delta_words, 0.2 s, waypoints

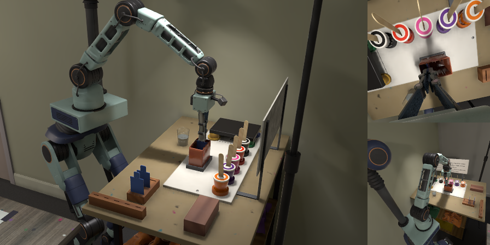R 88 649 1312, 0 100 0, -38 0 -92, 2. Base. Camera 775, 1 41 91, 100 -2 0

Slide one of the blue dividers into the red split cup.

R right 0 tipaway 0 open 10 B500500500
